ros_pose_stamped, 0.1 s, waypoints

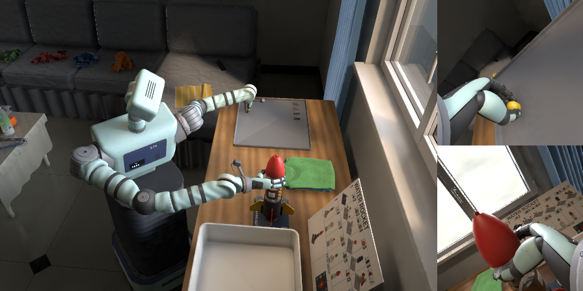R 535 354 260, -36 91 -21, 93 36 0, 63, tips 10 3 104, 17 78 105, 4 79 105. L -150 738 20, 0 0 -100, 87 -49 0, 14, tips 13 -27 104, 18 -53 105, 3 -54 105. Base. Camera 1295 -353 1242, -66 40 -63, 54 84 -2
right_pose: {position: {x: 0.5354, y: 0.3537, z: 0.2602}, orientation: {x: -0.437, y: -0.643, z: -0.356, w: 0.519}}
right_gripper: {position: 0.0634}
right_thumb: {thumb_x: 0.0097, thumb_y: 0.0028, thumb_z: 0.1043}
right_index: {index_x: 0.0172, index_y: 0.0783, index_z: 0.1051}
right_middle: {middle_x: 0.0038, middle_y: 0.0793, middle_z: 0.1051}
left_pose: {position: {x: -0.1503, y: 0.7383, z: 0.0199}, orientation: {x: 0.862, y: 0.507, z: -0.003, w: 0.000}}
left_gripper: {position: 0.0138}
left_thumb: {thumb_x: 0.0131, thumb_y: -0.0270, thumb_z: 0.1038}
left_index: {index_x: 0.0180, index_y: -0.0530, index_z: 0.1048}
left_middle: {middle_x: 0.0031, middle_y: -0.0539, middle_z: 0.1048}
base: {forward: 0.0000, left: 0.0000, turn_left: 0.000}

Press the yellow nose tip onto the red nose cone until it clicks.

right_pose: {position: {x: 0.5362, y: 0.3544, z: 0.2605}, orientation: {x: -0.439, y: -0.642, z: -0.356, w: 0.518}}
right_gripper: {position: 0.0482}
right_thumb: {thumb_x: 0.0107, thumb_y: 0.0297, thumb_z: 0.1022}
right_index: {index_x: 0.0177, index_y: 0.0610, index_z: 0.1051}
right_middle: {middle_x: 0.0039, middle_y: 0.0712, middle_z: 0.1043}
left_pose: {position: {x: -0.1472, y: 0.7424, z: 0.0313}, orientation: {x: 0.862, y: 0.507, z: -0.002, w: 0.000}}
left_gripper: {position: 0.0002}
left_thumb: {thumb_x: 0.0141, thumb_y: -0.0421, thumb_z: 0.0987}
left_index: {index_x: 0.0166, index_y: -0.0423, index_z: 0.1009}
left_middle: {middle_x: 0.0041, middle_y: -0.0468, middle_z: 0.1018}
base: {forward: 0.0006, left: -0.0005, turn_left: 0.000}
